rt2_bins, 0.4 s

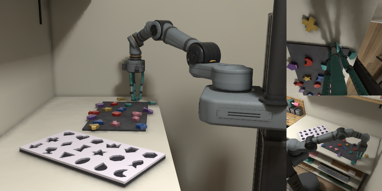R 552 -437 858, 0 0 -100, -43 -90 0, 32. Base. Camera 73 1086 1197, 27 -94 -20, -96 -28 0

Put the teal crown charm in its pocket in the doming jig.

0 119 176 150 128 129 104 208 128 128 128
